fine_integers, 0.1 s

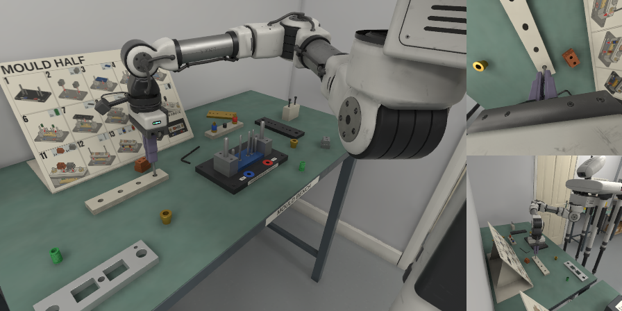R 676 129 71, 0 1 -100, 99 -14 0, 5. Base. Camera 138 403 418, 60 -62 -51, -70 -71 4
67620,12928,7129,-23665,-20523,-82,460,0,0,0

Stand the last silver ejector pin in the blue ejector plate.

67618,12929,7732,-23665,-20521,-81,38,7,1,1
